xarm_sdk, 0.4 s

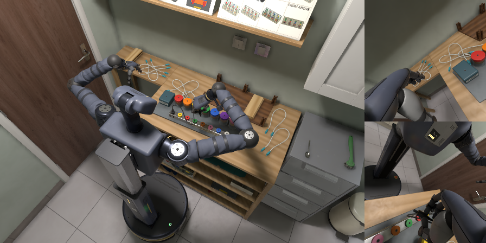R 418 -156 1073, 18 7 -98, -65 76 -6, 1, tips 18 35 106, 19 57 108, 7 45 63, -10 43 56, -22 42 51. L 420 308 1150, 0 0 -100, -100 0 0, 96, tips 15 12 123, 21 -106 124, 4 -106 125, -13 -107 122, -28 -104 102. Base. Camera -376 -529 2204, 49 31 -81, 50 -87 -3
right.set_servo_cartesian([418.4, -155.8, 1072.8, -176.3, 10.3, -138.7])
right.set_gripper_position(7)
right.move_thumb(17.8, 35.1, 105.6)
right.move_index(18.9, 57.2, 107.9)
right.move_middle(6.6, 44.6, 62.7)
right.move_ring(-10.1, 43.0, 55.9)
right.move_little(-22.0, 42.0, 50.6)
left.set_servo_cartesian([420.0, 307.8, 1149.6, 180.0, 0.0, -90.0])
left.set_gripper_position(850)
left.move_thumb(15.1, 12.0, 123.1)
left.move_index(21.1, -105.7, 124.2)
left.move_middle(4.0, -106.2, 125.3)
left.move_ring(-12.5, -106.9, 121.5)
left.move_little(-28.1, -104.4, 102.2)
base.move(0.0, 0.0, 0.0)

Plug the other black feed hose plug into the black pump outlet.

right.set_servo_cartesian([459.1, -54.7, 1091.3, -176.7, 32.3, -149.2])
right.set_gripper_position(0)
right.move_thumb(19.1, 50.8, 96.9)
right.move_index(21.9, 40.8, 97.2)
right.move_middle(6.7, 44.6, 62.7)
right.move_ring(-10.2, 43.5, 55.7)
right.move_little(-21.6, 42.2, 50.4)
left.set_servo_cartesian([420.0, 307.9, 1149.3, 180.0, 0.0, -89.9])
